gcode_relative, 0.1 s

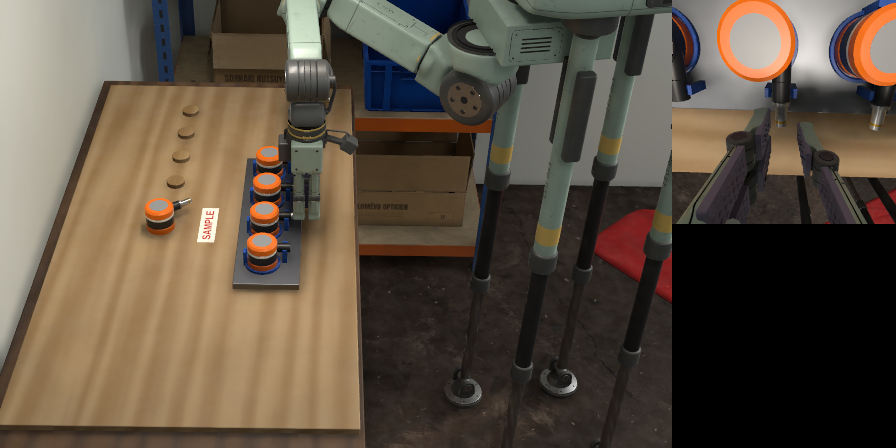R 569 143 872, 0 0 -100, -16 -99 0, 23. Base. Camera 808 1553 1932, -16 -78 -61, -98 19 2

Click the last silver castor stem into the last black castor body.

G91 G1 X-6.4 Y-20.5 Z4.5
